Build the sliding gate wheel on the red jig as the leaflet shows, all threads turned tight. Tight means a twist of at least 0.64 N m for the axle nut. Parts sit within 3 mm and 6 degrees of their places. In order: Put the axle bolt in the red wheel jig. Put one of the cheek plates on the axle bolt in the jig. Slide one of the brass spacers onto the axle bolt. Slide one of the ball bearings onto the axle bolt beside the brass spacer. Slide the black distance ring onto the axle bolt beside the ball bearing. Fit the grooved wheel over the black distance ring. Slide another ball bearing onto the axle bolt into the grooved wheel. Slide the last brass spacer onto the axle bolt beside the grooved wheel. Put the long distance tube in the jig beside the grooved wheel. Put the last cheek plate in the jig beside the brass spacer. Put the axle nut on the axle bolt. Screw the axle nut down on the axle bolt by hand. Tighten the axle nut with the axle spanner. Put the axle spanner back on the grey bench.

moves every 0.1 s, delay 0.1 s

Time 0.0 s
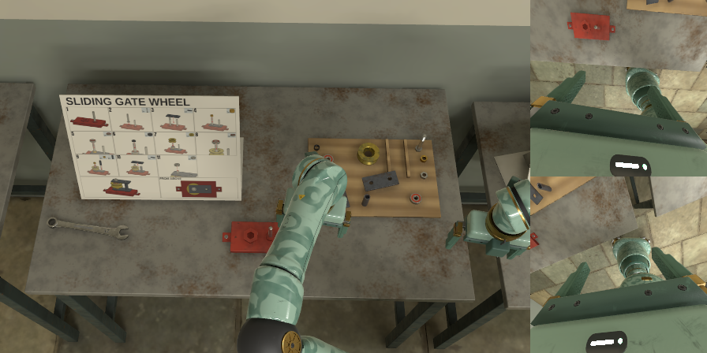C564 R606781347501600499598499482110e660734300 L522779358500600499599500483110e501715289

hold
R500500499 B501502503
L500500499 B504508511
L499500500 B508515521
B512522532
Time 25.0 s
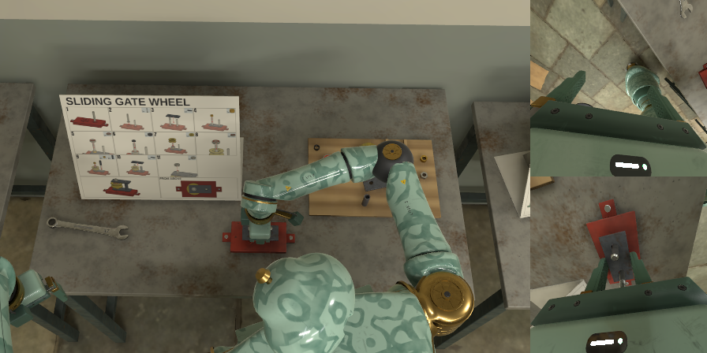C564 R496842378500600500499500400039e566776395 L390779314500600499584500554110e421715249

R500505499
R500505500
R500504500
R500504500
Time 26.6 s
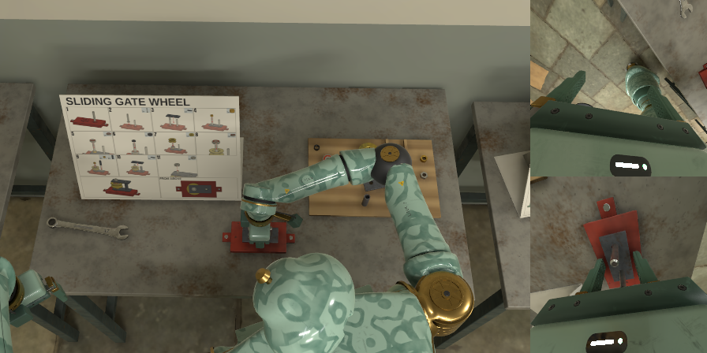C564 R496845378500600499499499400050e566778395 L390779314500600499584500554110e421715249

R500492499
R500484500
R500470500
R501459500500498500497
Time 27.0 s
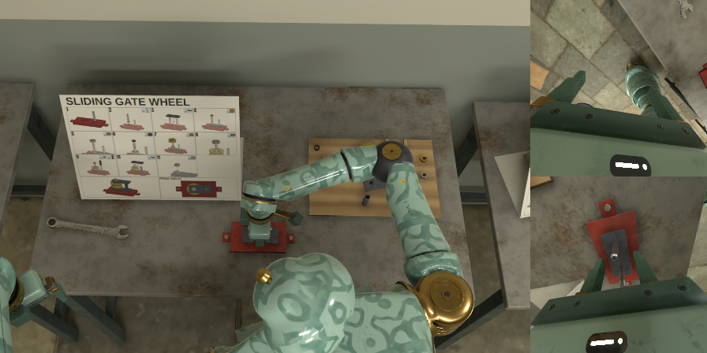C564 R496838378500600500499500400050e566774395 L390779314500600499584500554110e421715249

R502452501500494500497
R508457509500487500500
R520474525500475500496
R530491537500467499491
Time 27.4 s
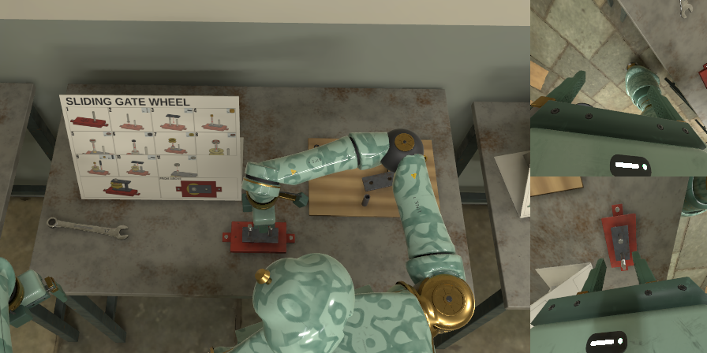C564 R498822381499600500514500401043e569764395 L389779314501600499584500554110e421715249

R533499539500464499500
R531502537501463500496
R529502535501462500500
R528502535501463500500
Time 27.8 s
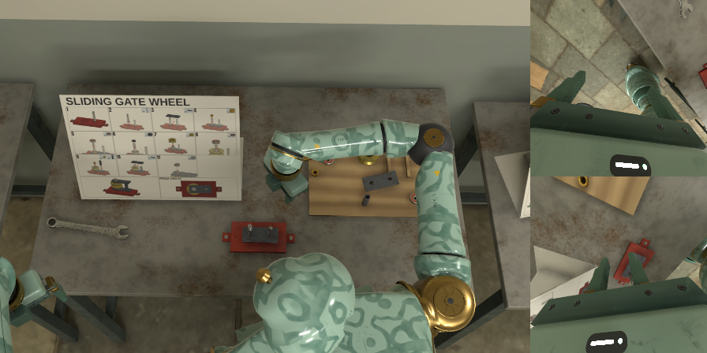C564 R513822400500600500569500427034e586758395 L390779314501600499584500554110e421715249

R528502534500464500500
R529502535500463499500
R530502536501462499500
R527509533501464500500
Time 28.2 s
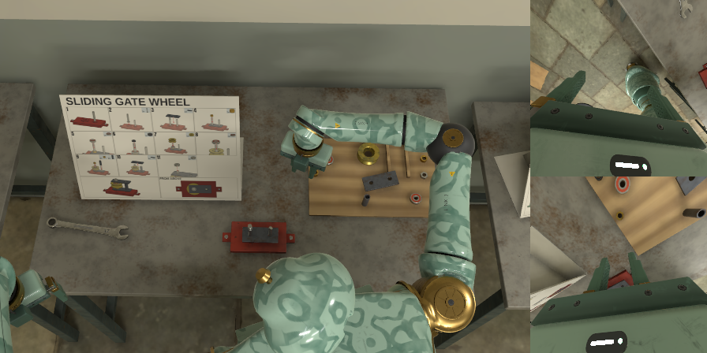C564 R525823416500600500597500474034e594757394 L390779314500600499584500554110e421715249

R521522525501468500500
R514532516501473499500
R506532507501483499500
R501526501500491500500
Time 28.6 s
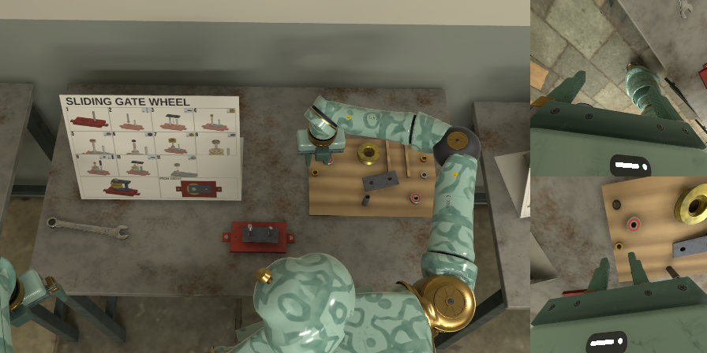C564 R532833423500600500599500511034e596760394 L390779314500600499584500554110e421715249

R500517499
R500510500
hold
hold
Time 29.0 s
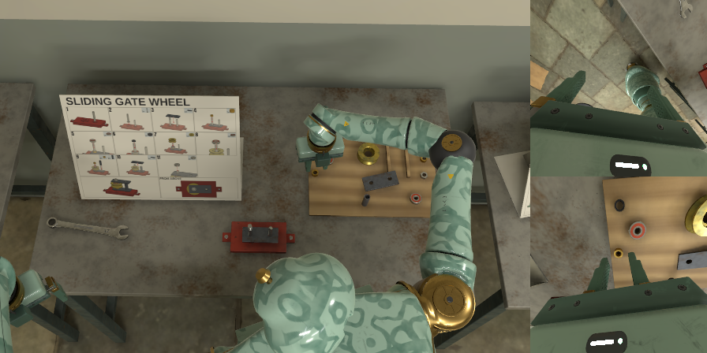C564 R532840423500600499599500516034e596765395 L390779314500600499584500554110e421715249

R500499499
hold
hold
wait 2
R500505500
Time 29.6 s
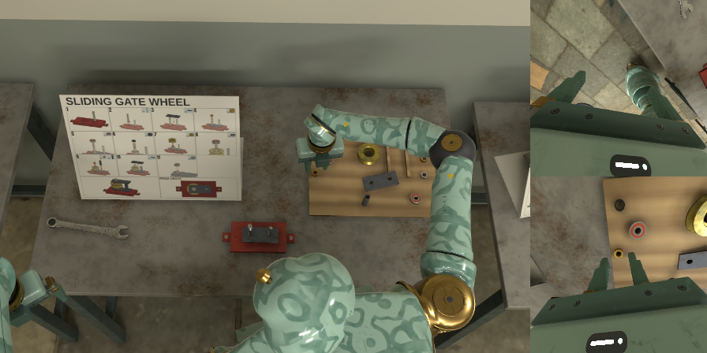C564 R531840423500600500599500516034e596765395 L390779314500600499584500554110e421715249

R500510499
R500514499
R500516500
R501513500
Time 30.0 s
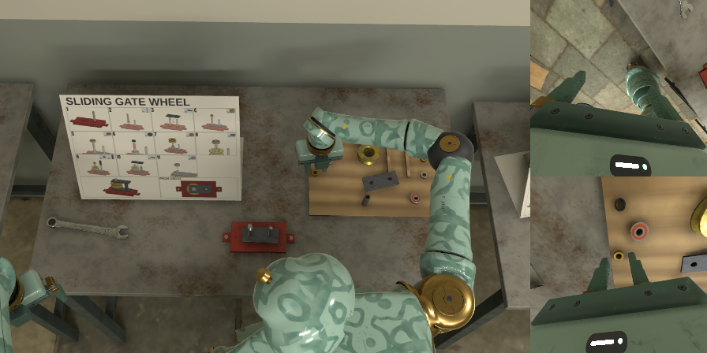C564 R531845423500600499599500516034e595768395 L390779314500600499584500554110e421715249

R501507500
R500503499
hold
hold
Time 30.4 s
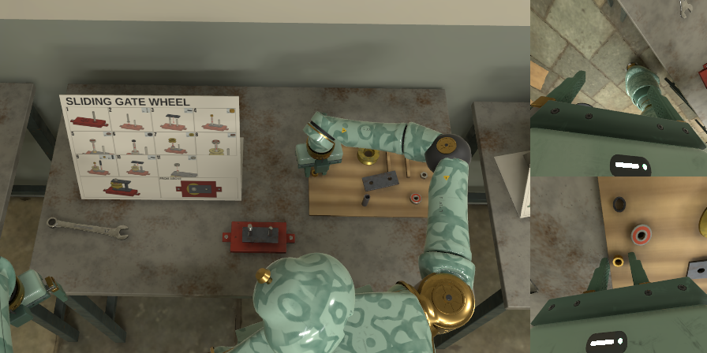C564 R531848423500600499599500516034e595769395 L390779314500600499584500554110e421715249

R500499500501500500466
hold
hold
hold
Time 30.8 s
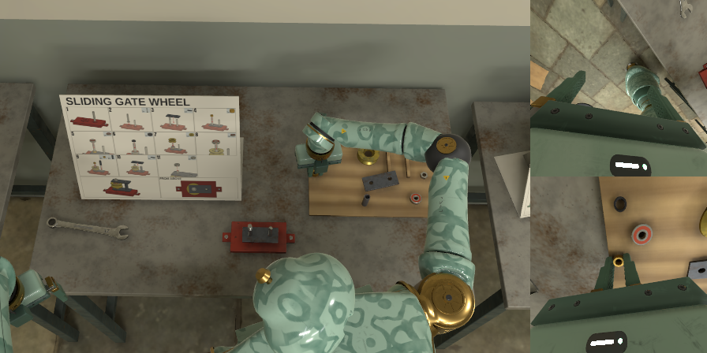C564 R531848423500600500599500516017e595769395 L390779314500600499584500554110e421715249

hold
hold
R501494499
R501486499
R500473499
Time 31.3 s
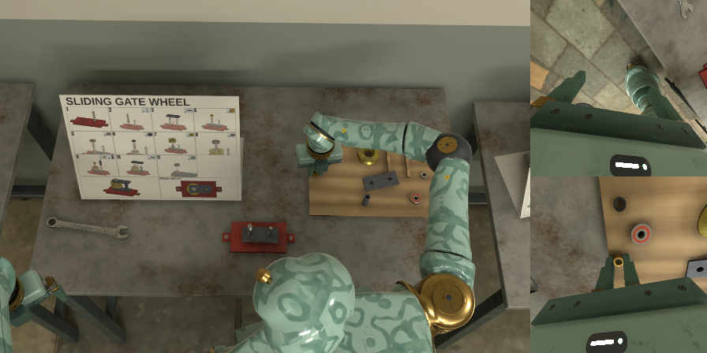C564 R532845423500600501599500516016e595768395 L390779314500600499584500554110e421715249

R499463498499499500500
R493455493499496500500
R485454484500494500500
R472466471500492499500
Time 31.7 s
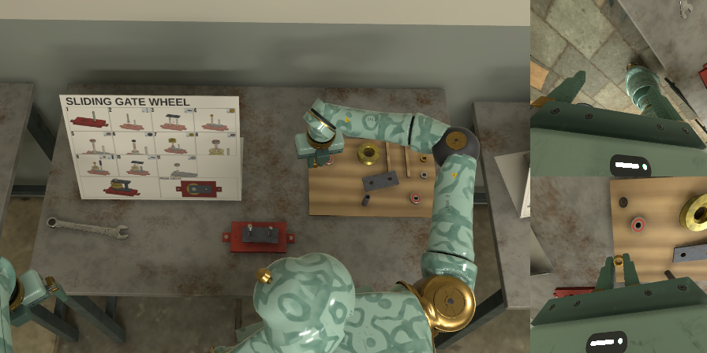C564 R528827420499600501598501521016e595758394 L390779314500600499584500554110e421715249

R462484459499490499500
R457495454499489500500
R456499454500489500500
R457500454500490500500
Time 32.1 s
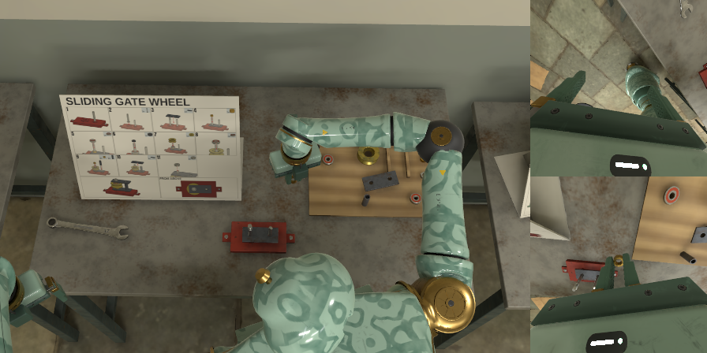C564 R513823404501600500594499534016e586754394 L390779314500600499584500554110e421715249

R459500455499490501500
R463500460499492501500
R468500466500494501500
R474503472500496501500
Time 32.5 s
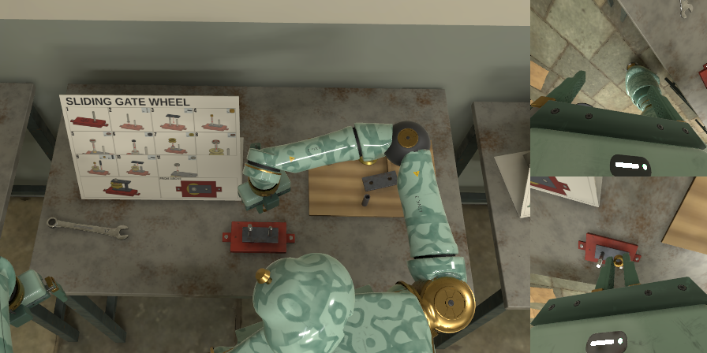C564 R497823386501600500589499546016e570754394 L390779314500600499584500554110e421715249

R481506479
R490508489500499500500
R496508496
hold
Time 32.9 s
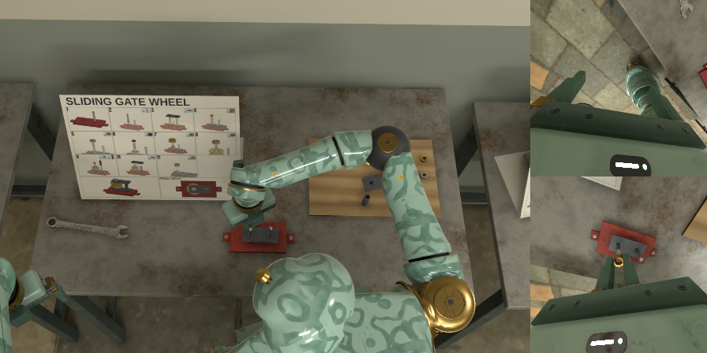C564 R490826378500600500587500549016e560756392 L390779314500600499584500554110e421715249

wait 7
R501500500
hold
R501500500
hold
hold
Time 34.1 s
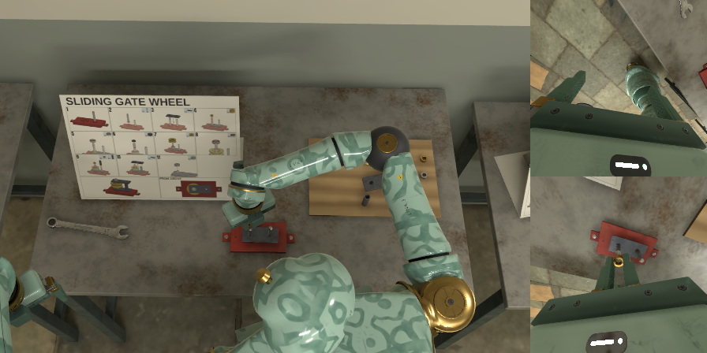C564 R490827378500600500587500549016e560756392 L390779314500600499584500554110e421715249

hold
R500502500
R500503500
R500503500
R501503499
R501504499
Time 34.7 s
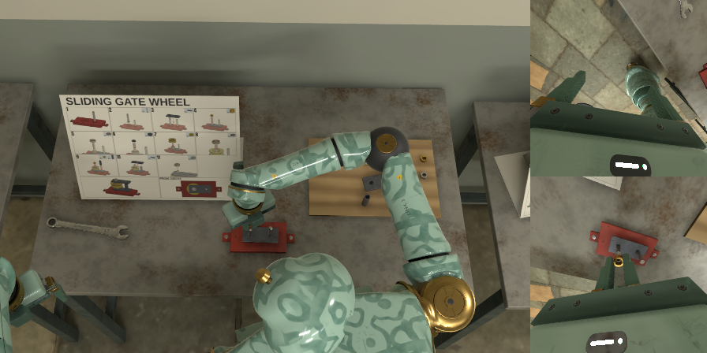C564 R490828378500600500587500549016e560757392 L390779314500600499584500554110e421715249

R500504500
R500505500e499507501
R500505500
R501505500
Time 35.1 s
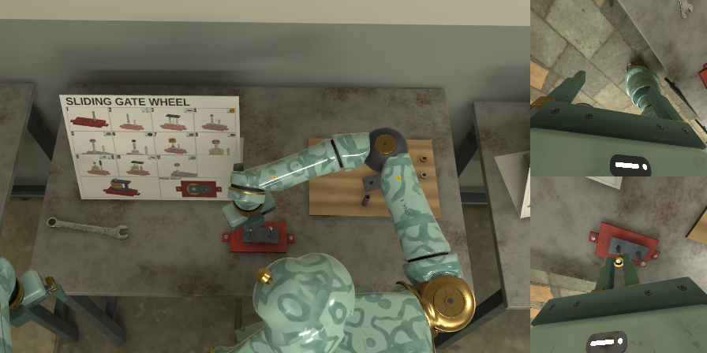C564 R490830378500600500587500549016e560760392 L390779314500600499584500554110e421715249

R501505500
R500505499
R500505499
R500505500
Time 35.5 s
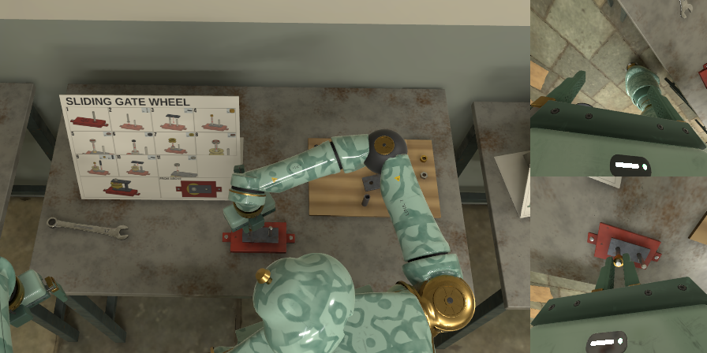C564 R490833378500600500587500549016e559761393 L390779314500600499584500554110e421715249

R500505500
R501505500
R501505499
R501506499
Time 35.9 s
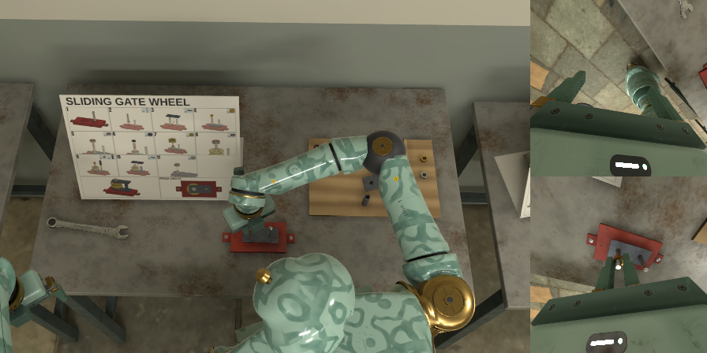C564 R490835378500600500587500549016e559762393 L390779314500600499584500554110e421715249

R500506500
R500505500
R500505500
R500505500
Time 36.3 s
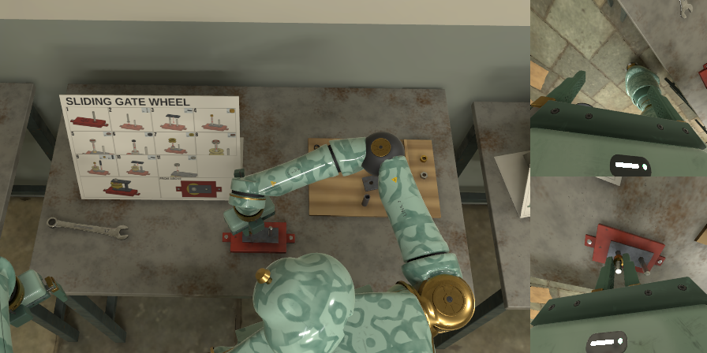C564 R490837378500600500587500549016e559764393 L390779314500600499584500554110e421715249

R500505500
R501505499
R501505499
R501505500
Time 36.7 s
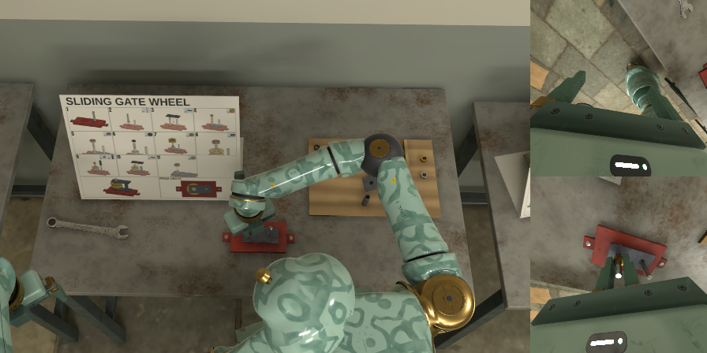C564 R490840378500600500587500549016e559765393 L390779314500600499584500554110e421715249

R500505500
R500505500
R501505500
R501505500
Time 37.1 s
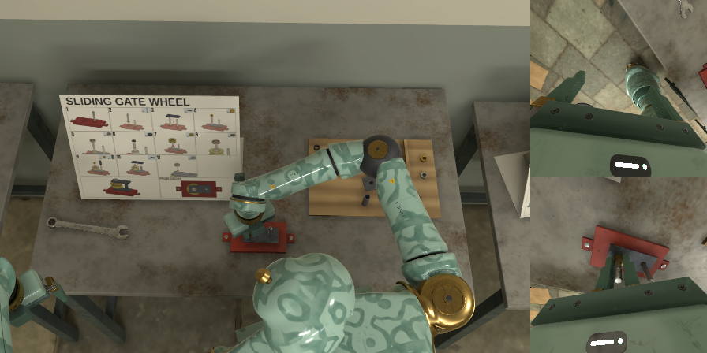C564 R490842378500600500587500549016e558767393 L390779314500600499584500554110e421715249

R501504500
hold
hold
R501501500500500500512
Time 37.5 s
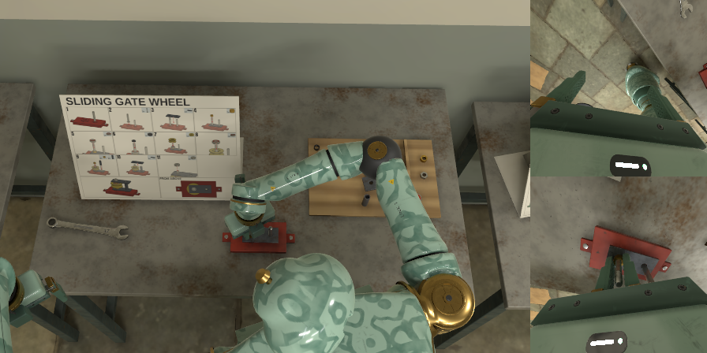C564 R490844378500600500587500549016e558767393 L390779314500600499584500554110e421715249

hold
hold
hold
R500496499
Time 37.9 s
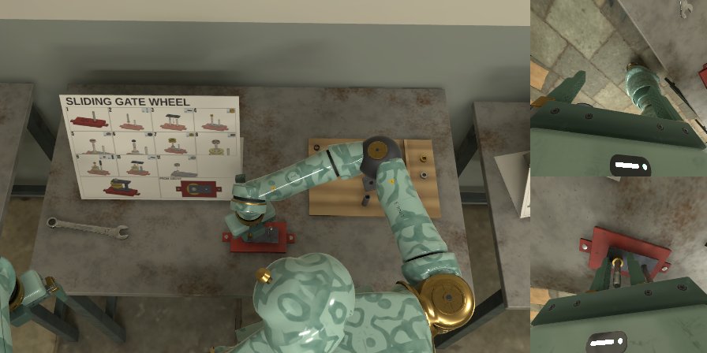C564 R490844378500600500587500549028e558768393 L390779314500600499584500554110e421715249

R500490499
R500480499
R500468500
R502459501500501500503
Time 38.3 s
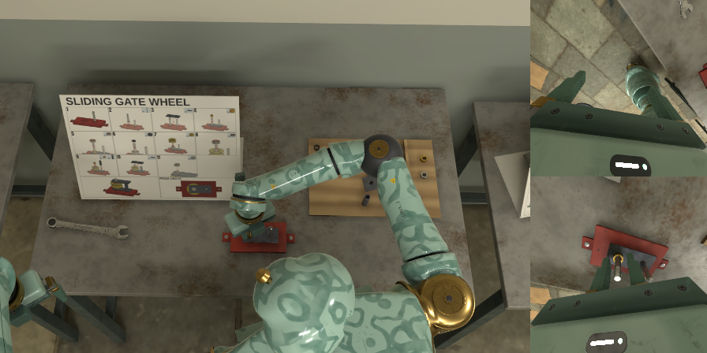C564 R490838378500600500587500549028e559762393 L390779314500600499584500554110e421715249

R504453504500502500500
R514462515499504500504
R530481531499506500500
R541496542500508500506
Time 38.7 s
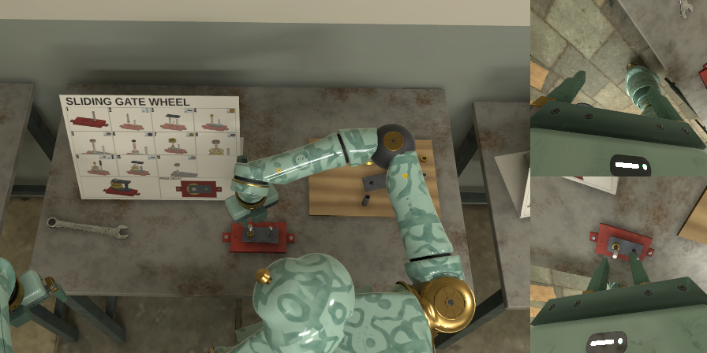C564 R493822381500600500589500546035e564754392 L389779314501600499584500554110e421715249

R545502547500509499500
R545503547500510499505
R544503546500511500500
R544503546501511500500
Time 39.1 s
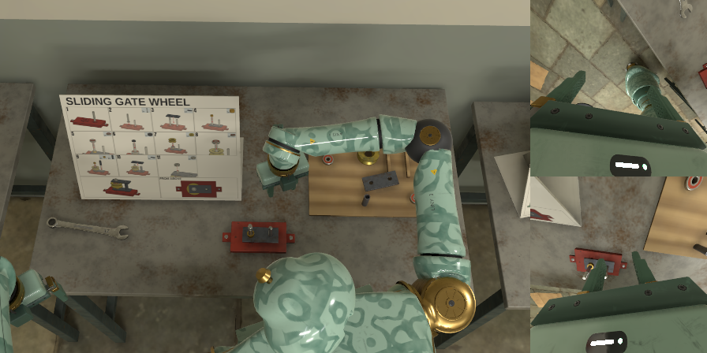C564 R513822403500600499595501532046e587754394 L390779314501600499584500554110e421715249

R545503547501511499500
R544503546500510499500
R543503545500509500500
R536512537501508500500
